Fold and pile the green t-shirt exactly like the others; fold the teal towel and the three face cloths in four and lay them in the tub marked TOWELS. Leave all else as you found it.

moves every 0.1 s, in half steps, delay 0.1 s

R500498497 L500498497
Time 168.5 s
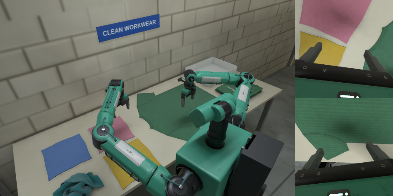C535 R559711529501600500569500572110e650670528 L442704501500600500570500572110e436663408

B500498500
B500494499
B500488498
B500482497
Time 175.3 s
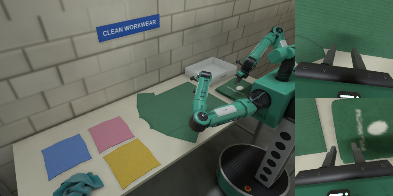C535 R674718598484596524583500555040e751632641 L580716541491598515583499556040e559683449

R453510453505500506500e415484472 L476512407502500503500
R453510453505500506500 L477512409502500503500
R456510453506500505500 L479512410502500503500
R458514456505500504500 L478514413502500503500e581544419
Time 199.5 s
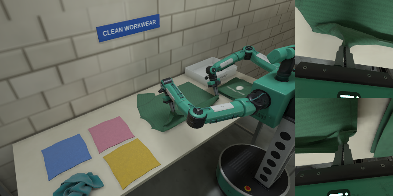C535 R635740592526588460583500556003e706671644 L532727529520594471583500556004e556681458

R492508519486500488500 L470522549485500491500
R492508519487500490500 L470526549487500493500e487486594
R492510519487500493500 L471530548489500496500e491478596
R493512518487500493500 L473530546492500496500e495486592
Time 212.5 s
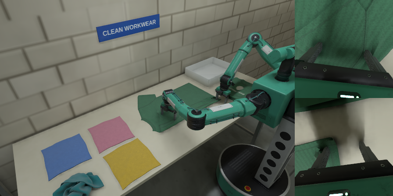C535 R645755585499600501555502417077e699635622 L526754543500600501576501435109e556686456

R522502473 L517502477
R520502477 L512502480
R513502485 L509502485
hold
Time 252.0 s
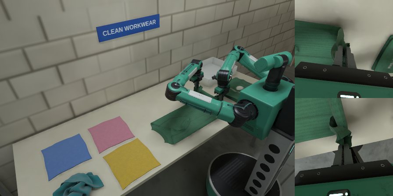C535 R622715538513599509582485555003e667655609 L588714585513599508582485555008e530667503

R530498522 L530498522 B498517500
R530496520 L530496520 B499517500
R529498521 L530498520 B499517500
R528500524 L530500522 B499517500
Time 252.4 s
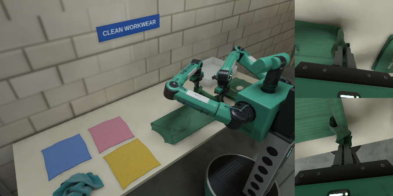C535 R623715538513599509582485555003e667656609 L588714585513599508582485555008e527666505

R530500522e536500520 L530498522 B498518500
R532498521 L530496520 B498518500
R530498520 L530496520 B499518500
R529498521 L530498522 B499518500
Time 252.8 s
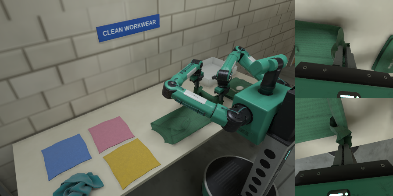C535 R623715538513599509582485555003e669656608 L588714585513599508582485555008e525666506

R527500525 L528500524e520496530 B498518500
R530498522 L529498521e521494527 B498517500
R530498520 L530496520 B499518500
R530498522 L530498522 B499518500
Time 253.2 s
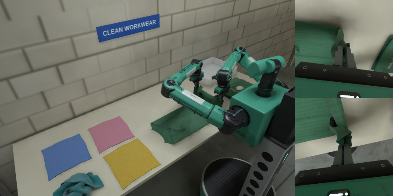C535 R623715538513599508582485555003e670657607 L588714585513599508582485555008e524664508

R527500522 L527500522 B499518500
R529500521 L529500521 B498518500
R529498521 L530498520 B498518500
R530498520 L530498520 B498517500
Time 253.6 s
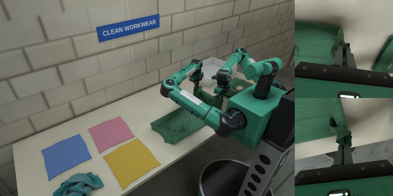C535 R623715538513599508582485555003e672659606 L588714586513599508582485555008e522665509

R529498521e541504511 L529498521 B499517500
R528500524e546502510 L529498521 B499518500
R527500522 L528498519 B499518500
R528498519 L528498519e526496523 B498517500
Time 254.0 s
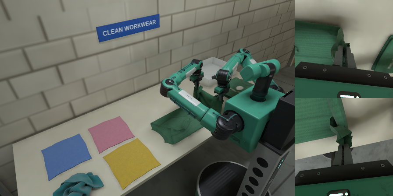C535 R623715538513599508582485555003e675659604 L588714586513599508582485555008e522665510

R528498519 L528496519 B498517500
R528498519 L528496519 B499517500
R528498519503500500500 L526500520 B499517500
R525500519 L525500519 B499516500
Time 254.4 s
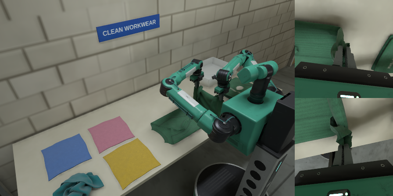C535 R623715538513599508582485555003e679661601 L588714586513599508582485555008e521664510

R525500519 L526498518 B499516500
R526498518 L526496518 B498516500
R526498518 L523498517 B498516500
R523498517 L525498516 B499516500
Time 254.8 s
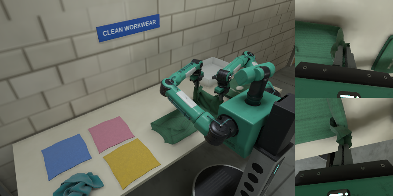C535 R623715538513599509582485555003e682663597 L588714586513599508582485555008e521664510

R522498518 L523498517 B499515500
R522498518 L523498517 B499515500
R525498516e543506497 L522498516e527496515 B499515500
R524498514 L521496514e527496515 B499514500
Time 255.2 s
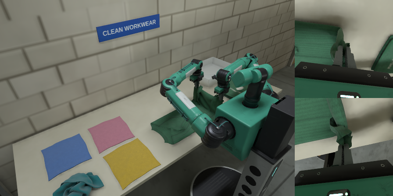C535 R623715538512599508582485555003e686666594 L589714586513599508582485555008e522665510

R521498514 L521496514 B498514500
R519498515 L521498514 B498514500
R519498515 L521500514 B499514500
R518498514 L518498514 B499513500
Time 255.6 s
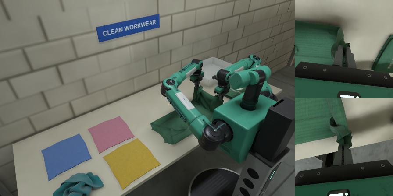C535 R623715538513599508582485555003e689667589 L589714585513599508582485555008e523664509

R518498514 L518498514 B499512500
R520498512 L519498511 B499512500
R520498512 L520498512 B499512500
R519498511 L517498512 B499511500
